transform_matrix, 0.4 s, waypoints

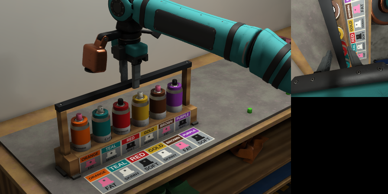R 702 -41 219, 0 0 -100, -95 31 0, 44. Base. Camera 29 897 738, 49 -75 -44, -84 -55 -1
matrix: -0.309 -0.951 0.004 0.702 -0.951 0.309 0.000 -0.041 -0.001 -0.004 -1.000 0.219; gripper: 0.044
base: 0.000 0.000 0.000

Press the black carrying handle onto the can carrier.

matrix: -0.308 -0.951 0.003 0.697 -0.951 0.308 0.000 -0.043 -0.001 -0.003 -1.000 0.267; gripper: 0.060
